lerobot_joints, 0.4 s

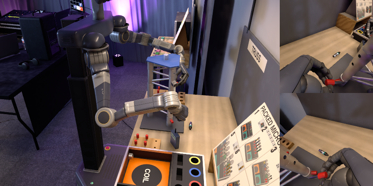R joints 57 45 -59 83 77 -88 13, 474 -190 175, -43 57 -70, 90 29 -31, 5, tips 14 35 124, 24 58 126, 6 53 125, -10 43 56, -22 42 51. L joints 62 70 -96 82 115 -58 -5, 471 166 174, -43 -54 -73, -87 47 16, 7, tips 15 -35 124, 24 -59 125, 6 -56 125, -10 -42 56, -22 -42 51. Torso joints 609. Base. Camera 497 -1200 861, -17 85 -49, 98 19 -2
{"right_j1.pos": 57.2, "right_j2.pos": 44.7, "right_j3.pos": -58.9, "right_j4.pos": 83.4, "right_j5.pos": 76.6, "right_j6.pos": -87.7, "right_j7.pos": 12.6, "right_grip.pos": 6, "right_thumb_x.pos": 14.3, "right_thumb_y.pos": 35.2, "right_thumb_z.pos": 124.0, "right_index_x.pos": 23.9, "right_index_y.pos": 58.1, "right_index_z.pos": 126.0, "right_middle_x.pos": 6.0, "right_middle_y.pos": 52.8, "right_middle_z.pos": 125.0, "right_ring_x.pos": -10.0, "right_ring_y.pos": 42.6, "right_ring_z.pos": 55.8, "right_little_x.pos": -21.9, "right_little_y.pos": 42.1, "right_little_z.pos": 50.6, "left_j1.pos": 62.5, "left_j2.pos": 70.5, "left_j3.pos": -95.9, "left_j4.pos": 82.2, "left_j5.pos": 115.3, "left_j6.pos": -58.2, "left_j7.pos": -4.5, "left_grip.pos": 7, "left_thumb_x.pos": 14.9, "left_thumb_y.pos": -35.2, "left_thumb_z.pos": 124.0, "left_index_x.pos": 24.1, "left_index_y.pos": -58.9, "left_index_z.pos": 125.2, "left_middle_x.pos": 6.5, "left_middle_y.pos": -55.6, "left_middle_z.pos": 125.4, "left_ring_x.pos": -10.1, "left_ring_y.pos": -42.5, "left_ring_z.pos": 56.0, "left_little_x.pos": -21.9, "left_little_y.pos": -42.0, "left_little_z.pos": 50.8, "t1.pos": 608.5, "forward.pos": 0.0, "left.pos": 0.0, "turn_left.pos": 0.0}

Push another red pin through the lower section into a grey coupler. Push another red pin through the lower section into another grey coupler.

{"right_j1.pos": 50.0, "right_j2.pos": 45.7, "right_j3.pos": -52.4, "right_j4.pos": 68.5, "right_j5.pos": 90.5, "right_j6.pos": -89.8, "right_j7.pos": 5.3, "right_grip.pos": 0, "right_thumb_x.pos": 17.8, "right_thumb_y.pos": 45.2, "right_thumb_z.pos": 121.0, "right_index_x.pos": 21.7, "right_index_y.pos": 47.2, "right_index_z.pos": 122.0, "right_middle_x.pos": 6.0, "right_middle_y.pos": 52.5, "right_middle_z.pos": 124.9, "right_ring_x.pos": -10.4, "right_ring_y.pos": 42.1, "right_ring_z.pos": 56.3, "right_little_x.pos": -21.5, "right_little_y.pos": 42.1, "right_little_z.pos": 50.6, "left_j1.pos": 57.6, "left_j2.pos": 66.6, "left_j3.pos": -92.3, "left_j4.pos": 71.4, "left_j5.pos": 126.2, "left_j6.pos": -64.6, "left_j7.pos": -2.9, "left_grip.pos": 0, "left_thumb_x.pos": 15.8, "left_thumb_y.pos": -44.0, "left_thumb_z.pos": 121.7, "left_index_x.pos": 22.8, "left_index_y.pos": -53.9, "left_index_z.pos": 123.5, "left_middle_x.pos": 6.0, "left_middle_y.pos": -51.2, "left_middle_z.pos": 123.4, "left_ring_x.pos": -10.5, "left_ring_y.pos": -42.0, "left_ring_z.pos": 56.6, "left_little_x.pos": -21.6, "left_little_y.pos": -42.0, "left_little_z.pos": 50.7, "t1.pos": 607.9, "forward.pos": -0.1, "left.pos": -0.1, "turn_left.pos": 0.0}
